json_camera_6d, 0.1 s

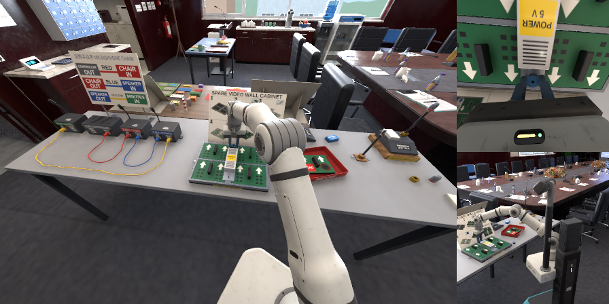R 29 -36 841, 0 70 72, -100 1 -1, 27. Base. Camera 1428, 0 -70 -71
{"arm": {"position": [0.029, -0.036, 0.841], "rotation": [0.014, 0.716, -0.698, -1.000, 0.008, -0.012], "gripper": 0.027}, "base": [0.000, 0.000, 0.000]}

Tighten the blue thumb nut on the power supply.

{"arm": {"position": [0.029, -0.035, 0.842], "rotation": [-0.410, 0.653, -0.637, -0.912, -0.295, 0.285], "gripper": 0.000}, "base": [0.000, 0.000, 0.000]}
